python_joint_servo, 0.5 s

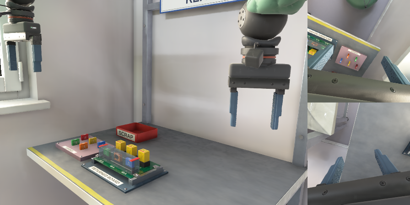R joints -23 107 1 120 92 -63 16, 567 -552 213, 1 0 -100, -30 95 -1, 70. L joints 143 15 -142 143 -70 34 -87, 439 58 312, 0 0 -100, 0 100 0, 110. Torso joints 792. Camera 27 -640 342, 84 52 -18, 53 -85 1
right.servo_j([-0.397, 1.860, 0.022, 2.101, 1.601, -1.095, 0.285])
right.gripper.move(0.070)
left.servo_j([2.499, 0.253, -2.474, 2.493, -1.229, 0.595, -1.518])
left.gripper.move(0.110)
torso.move(0.792)

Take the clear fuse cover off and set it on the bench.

right.servo_j([-0.048, 2.017, -0.333, 2.308, 1.673, -0.997, 0.080])
left.servo_j([2.501, 0.254, -2.472, 2.493, -1.227, 0.597, -1.519])
torso.move(0.791)
